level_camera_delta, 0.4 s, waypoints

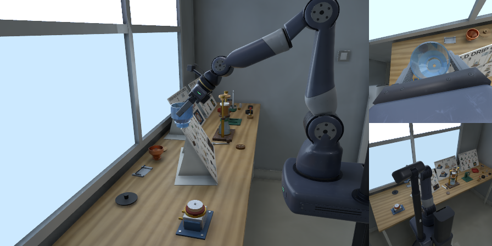R -21 278 1019, -69 72 11, 15 -1 99, 85. Base. Camera 1420, -1 31 95, 100 4 0

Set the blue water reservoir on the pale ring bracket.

R500500501500500500490 B478412499
